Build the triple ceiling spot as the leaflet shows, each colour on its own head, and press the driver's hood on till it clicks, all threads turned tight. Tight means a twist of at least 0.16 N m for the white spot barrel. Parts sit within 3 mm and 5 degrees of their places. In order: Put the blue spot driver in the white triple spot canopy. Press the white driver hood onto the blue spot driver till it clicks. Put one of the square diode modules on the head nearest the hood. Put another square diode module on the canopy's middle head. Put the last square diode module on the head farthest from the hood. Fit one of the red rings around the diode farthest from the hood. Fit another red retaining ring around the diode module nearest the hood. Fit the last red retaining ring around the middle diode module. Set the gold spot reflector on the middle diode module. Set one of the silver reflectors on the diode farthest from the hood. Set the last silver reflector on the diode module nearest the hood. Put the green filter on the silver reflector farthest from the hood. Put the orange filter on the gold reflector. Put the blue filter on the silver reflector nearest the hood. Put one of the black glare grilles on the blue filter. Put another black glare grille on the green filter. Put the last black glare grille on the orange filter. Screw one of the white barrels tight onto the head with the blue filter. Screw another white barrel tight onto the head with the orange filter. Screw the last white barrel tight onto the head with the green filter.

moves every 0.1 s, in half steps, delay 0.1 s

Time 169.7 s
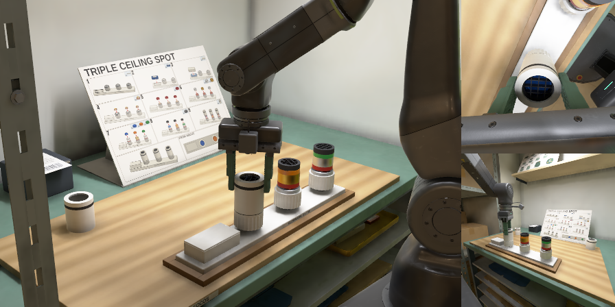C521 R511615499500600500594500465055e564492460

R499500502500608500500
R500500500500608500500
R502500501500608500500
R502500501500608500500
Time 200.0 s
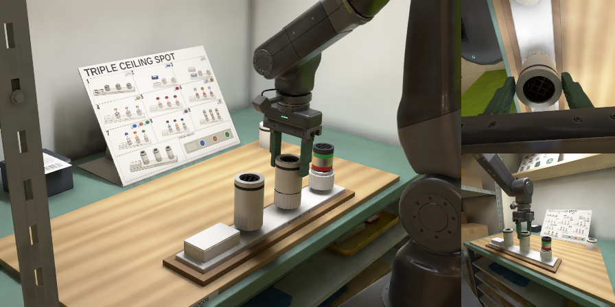C521 R532614522500600500416500553063e569492466

R503500500500394500500
R503500500500394500500
R500500500500392500500
R500500500502398501489
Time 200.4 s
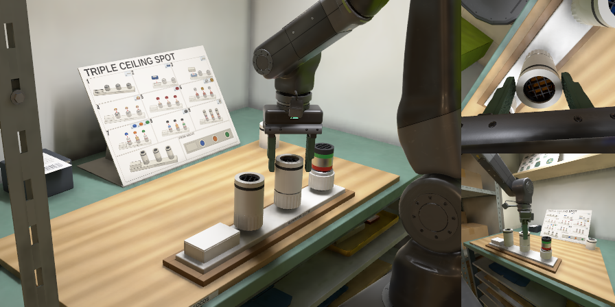C521 R532614523500600500401500486063e569492467

R501500498502434501500
R501498498500472500500
R500498500500492500500
hold
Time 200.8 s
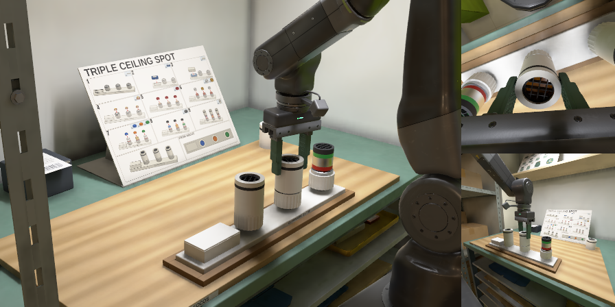C521 R532614522500600500415500447055e569492466

hold
R500498500500500500496
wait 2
R500498500500546500500
R500498500500590500500
R500498500500606500500
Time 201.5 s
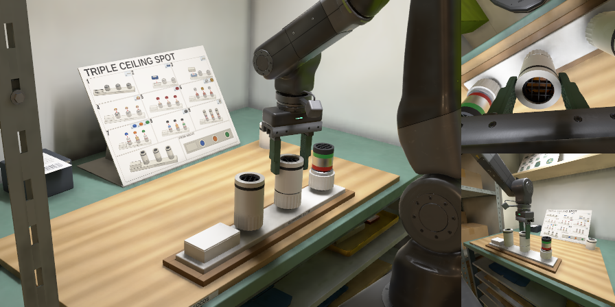C521 R532614522500600500405500468055e569492466

R500498500500608500500
R502498501500608500500
R503498500500608500500
R503498500500608500500
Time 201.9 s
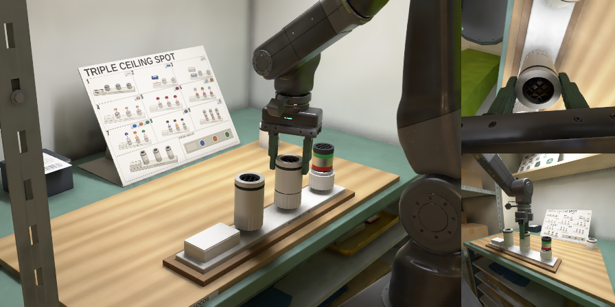C521 R531614522500600500417500555055e569492466

R503498500500608500500
R503498500500608500500
R503498500500608500500
R503498500500608500500
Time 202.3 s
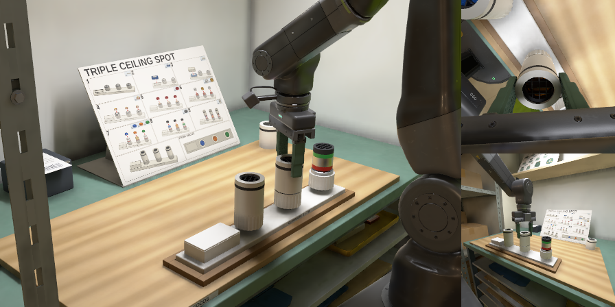C521 R531614523500600500484500599055e569492467

R503498500500608500500
R504498498500608500500
R504498498500608500500
R502498497500608500500
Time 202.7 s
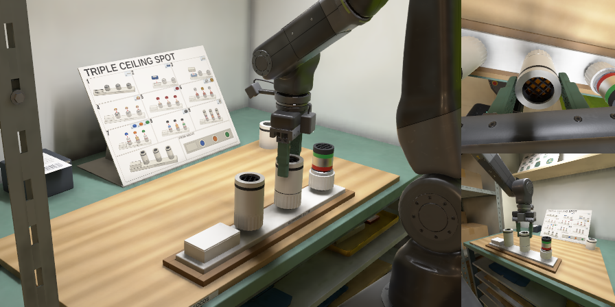C521 R531614523500600500561500579055e568492467

R502498497500608500500
R502498497500608500500
R502498497500608500500
R502498497500608500500
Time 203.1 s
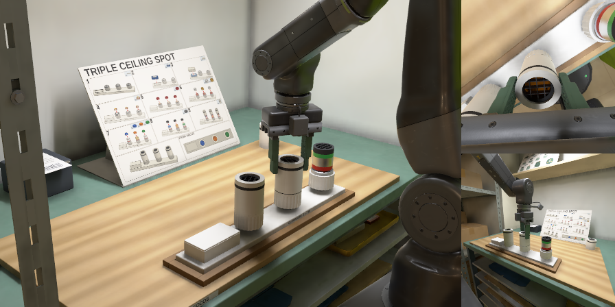C521 R532615523500600500600500510055e568492467

R502498497500608500500
R502498497500606500500
R502498497500606500500
R500498497500608500500
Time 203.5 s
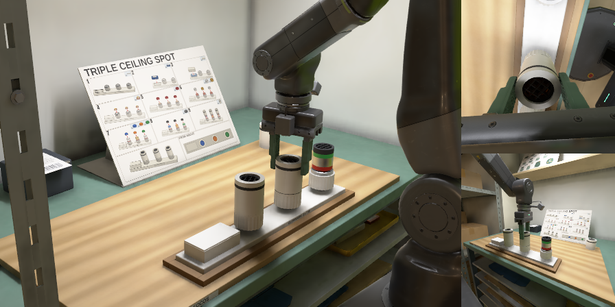C521 R532615523500600500582500443055e569492467

R500498497500608500500
R500498497500608500500
R500498497500608500500
R500498497500608500500
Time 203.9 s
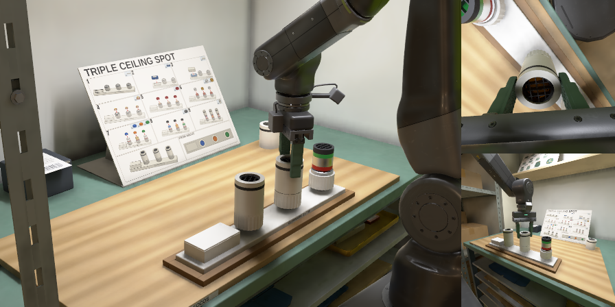C521 R532615523500600500514500401055e569492467

R500498497500602500510
R501498498500566500508
R500498500500522500500
R500500500500464500500
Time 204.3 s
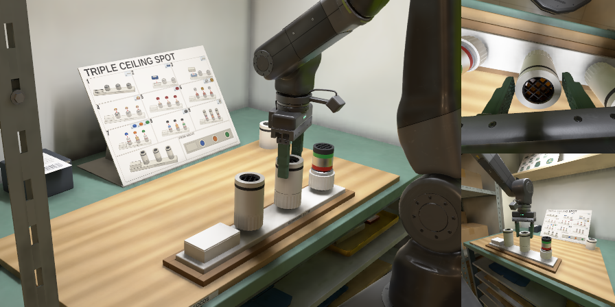C521 R532615522500600500456500410065e569492467

R501500498500418500500
R501500498500400500500
R501500498500396500500
R500500500500396500500
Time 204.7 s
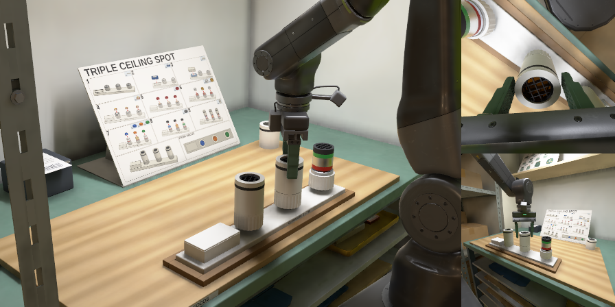C521 R532615522500600500523500403063e569492467

R500498500500396500500
R501498498500396500500
R501500498500396500500
R501500498500396500500
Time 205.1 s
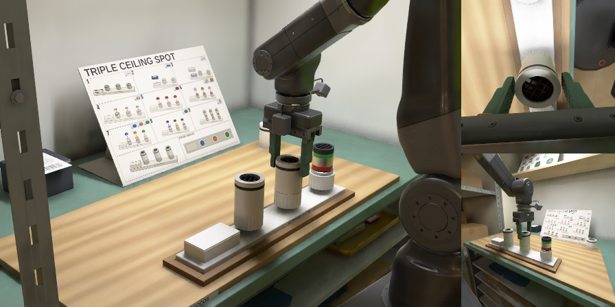C521 R532615522500600500586500448063e569492467

R500500500500398500500
R500498500500398500500
R501498498500396500500
R501500498500396500500
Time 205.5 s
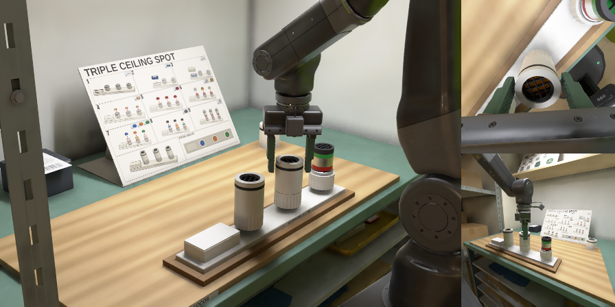C521 R532614522500600500597500524063e569492467

R501500498500396500500
R500500500500396500500
R500498500500396500500
R500498500500396500500
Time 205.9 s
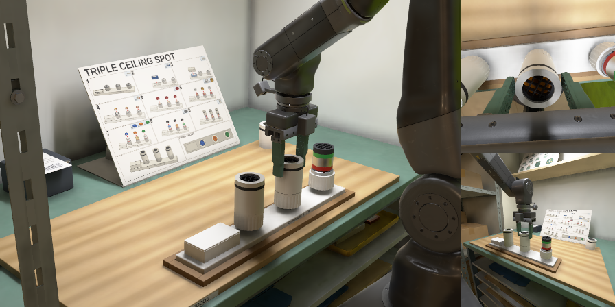C521 R532615522500600500552500586063e568492467

R501500498500396500500
R501500498500398500500
R501500498500398500500
R500498500502396501500
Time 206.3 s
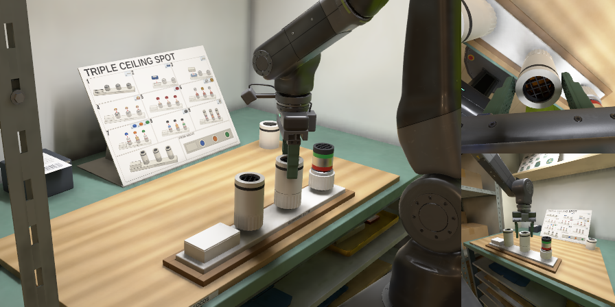C521 R532615522500600500476500597063e568492467

R500500500502396501500
R501500498500396500500
R501500498500396500500
R502498501500396500500
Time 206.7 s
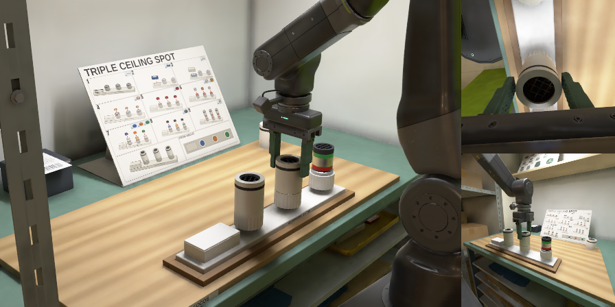C521 R532615522500600500414500551063e569492467

R502498501500404500488
R501500498500436500500
R501500498500472500500
hold
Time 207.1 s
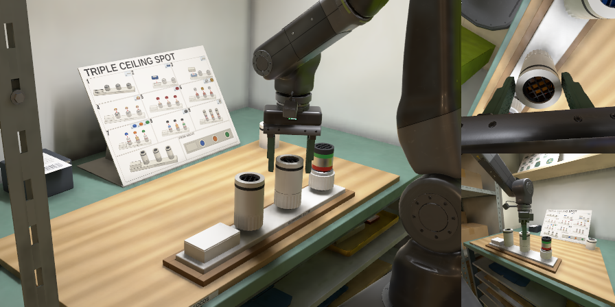C521 R532615522500600500400500505063e568492467

hold
R501500498502500501500
hold
R501500498500500500494
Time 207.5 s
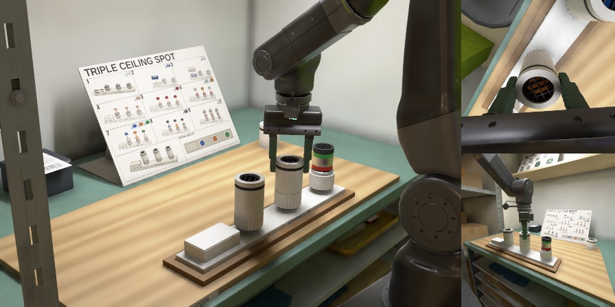C521 R532615523500600500400500504055e569492467

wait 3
R501500498500542500500
R501500498500586500500
R501500498500600500500
R501500498500600500500
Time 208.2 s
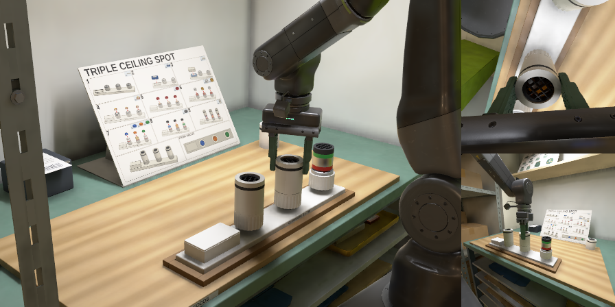C521 R532615523500600500406500535055e569492467

R501500498500602500500
R501500498500602500500
R501500498500600500500
R501500498500600500500
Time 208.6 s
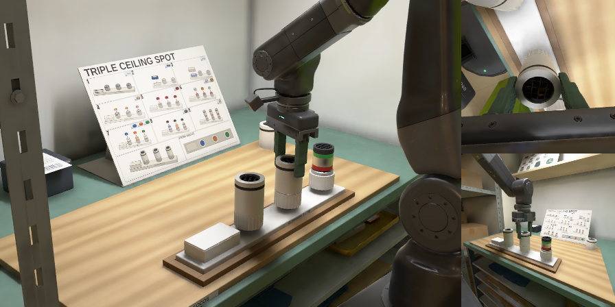C521 R532615523500600500457500590055e568492467

R501500498500602500500
R501500498500602500500
R501500498500602500500
R501500498500602500500
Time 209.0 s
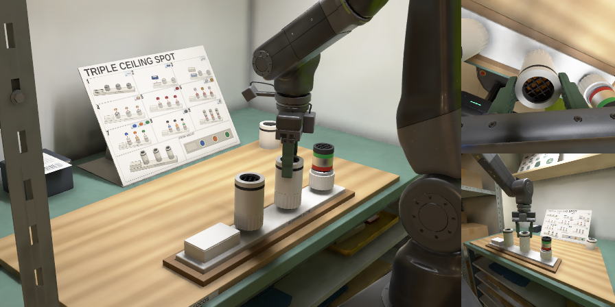C521 R532615523500600500531500595055e568492467

R501500498500600500500
R501500498500600500500
R501500498500602500500
R501500498500598500500
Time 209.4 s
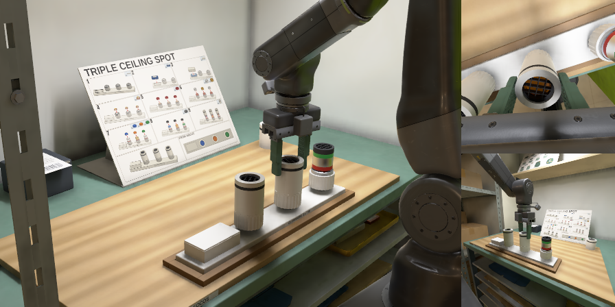C521 R532615523500600500593500538055e568492467

R501500498500582500500
R501500498500564500500
R501500498500556500500
R501500498500556500500
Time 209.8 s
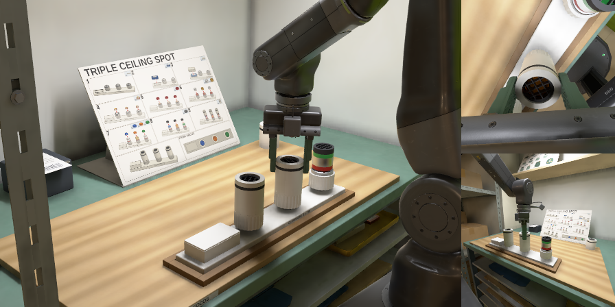C521 R532615523500600500599500486055e568492467

R501500498500556500500
R501500498500552500500
R501500498500500500500
hold
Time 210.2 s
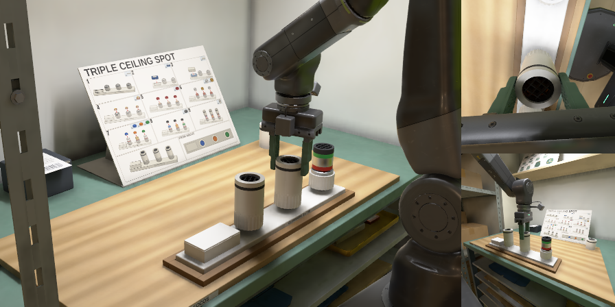C521 R532615522500600500586500450055e568492467

hold
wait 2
R500500500500500500500
R500500500500514500500
R500500500500532500500
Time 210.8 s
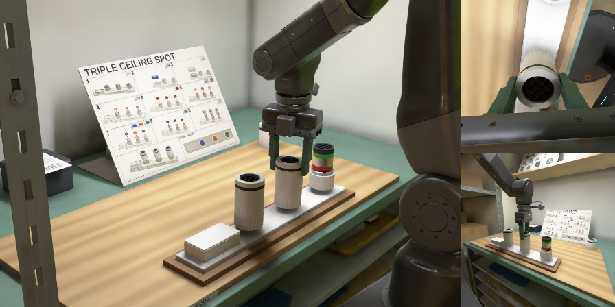C521 R532615523500600500590500456055e568492467

R500500500500542500500
R501500498500544500515
R501498498500530500500
hold
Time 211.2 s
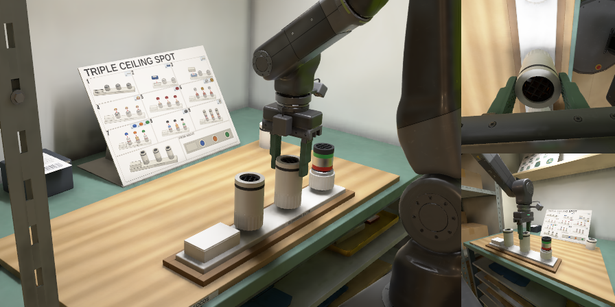C521 R532615522500600500575500433055e568492467

hold
hold
R500500500
hold
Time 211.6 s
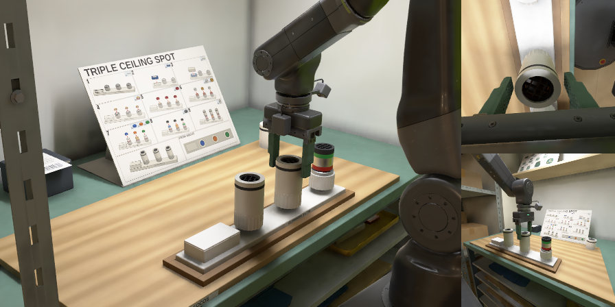C521 R532615523500600500573500431070e568492467

hold
hold
R501478498
R502454501500498500500
R501432508500486500500
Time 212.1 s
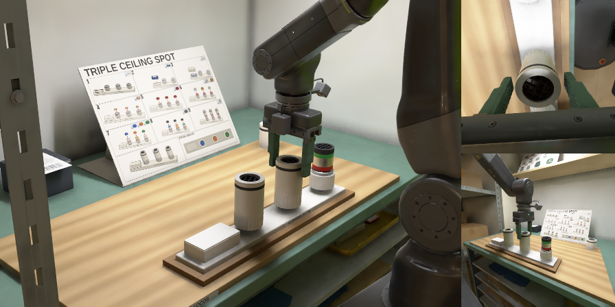C521 R532612523500600500573500431070e571491464

R500422520500470500500
R500430547500464500500
R499448572500464500500
R498474590500464500500
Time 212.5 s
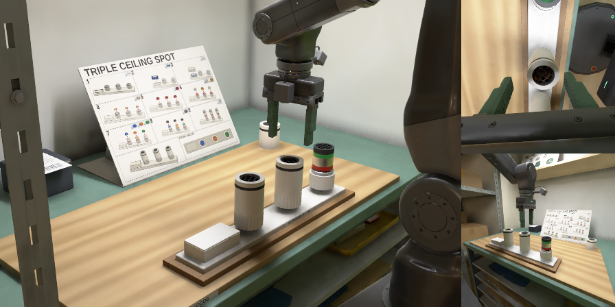C521 R532596530499600500586500448070e574491464

R498496600501462498500
R499512602501462498500
R499518599500464500500
R497522598500464500500
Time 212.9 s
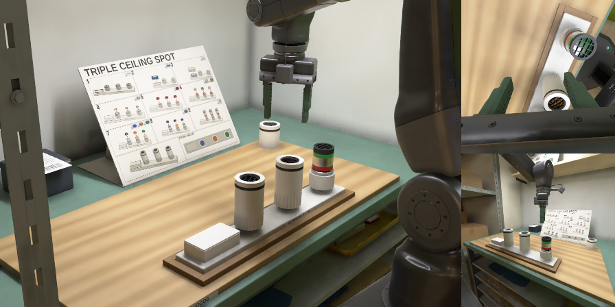C521 R531596552500600499597500475070e565495480

R497524598503464500500
R498524596503464500500
R498524596502462501500
R500524597500462500500
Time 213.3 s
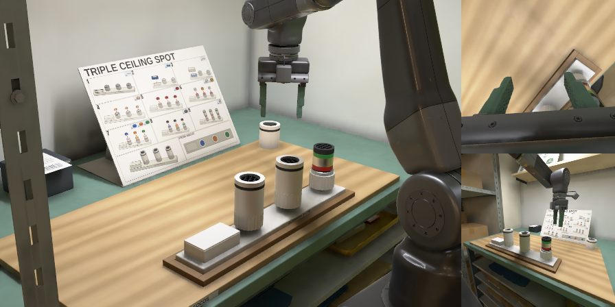C521 R530601571500600500600500499070e560501493

R500524597500464500500
R498524596502464501500
R498524596503464500500
R498524596503464500500
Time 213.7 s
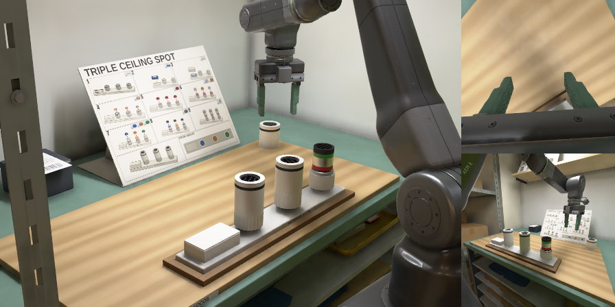C521 R530607595500600499595500530070e554516515

R497524595502464501500
R497524595502464501500
R498524593502462501500
R498524583502462501500
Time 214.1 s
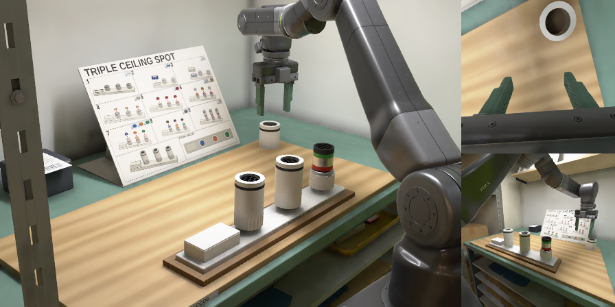C521 R529613617500600499583500555070e550534531

R499524569503464500500
R498522546503464500500
R499520524500466500500
R500510510500480500500
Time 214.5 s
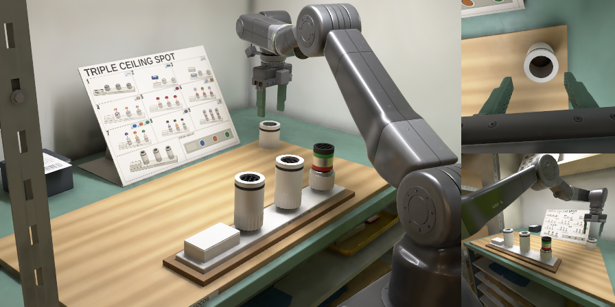C521 R529618630500600500567500574070e549547540

hold
hold
hold
hold
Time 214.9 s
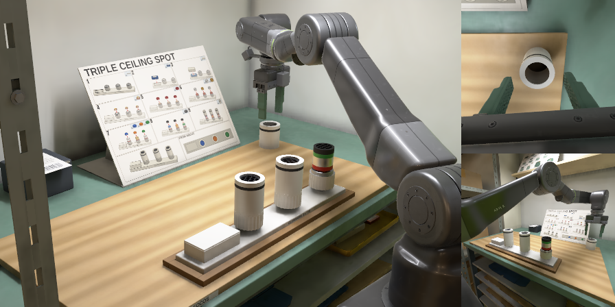C521 R529619631500600500560500580070e549551541

hold
hold
R498498496
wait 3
R501518496
R501538496
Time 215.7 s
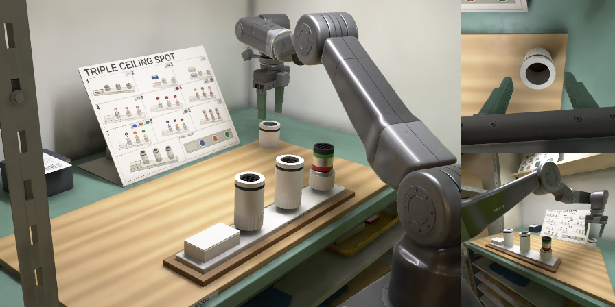C521 R529620631500600500560500580070e548551541

R501544496
R501536496
R500526497
R500518497502498501474
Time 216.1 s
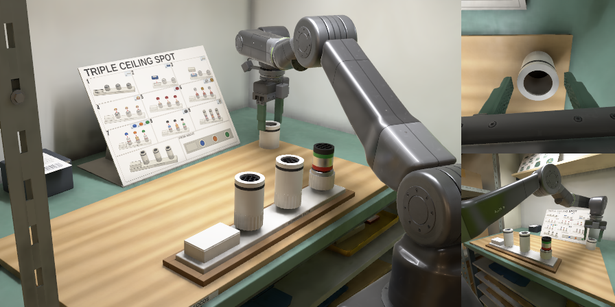C521 R529629631500600499560500580070e548553542

R500510497
hold
hold
hold
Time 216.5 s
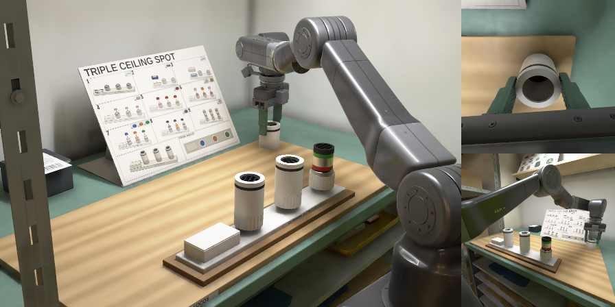C521 R529631631500600500560500580055e548553542

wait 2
R503478490
R507458478
R513446452501490498500
R518446429500478500500
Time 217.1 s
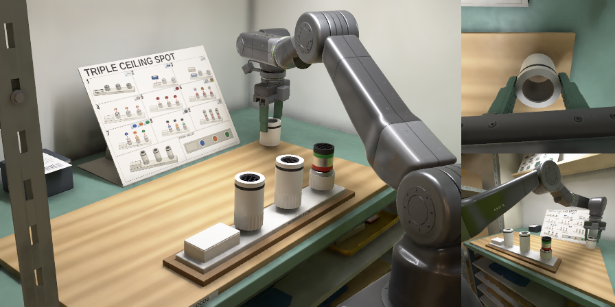C521 R530626628500600500559500581055e550543537

R521448411500472500500
R524454403498472499500
R526458402498472499500
R526458402498472499500
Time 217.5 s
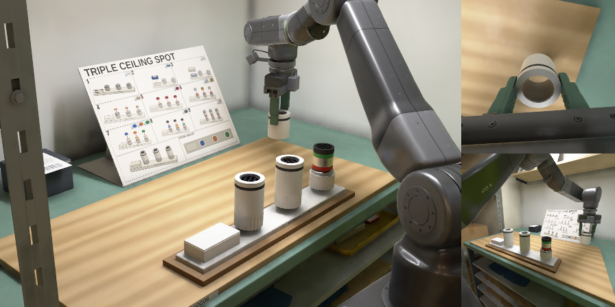C521 R535615609500600500541500591055e555522522

R527460400500472500500
R527462400500472500500
R527460400498472499500
R526460402498472499500
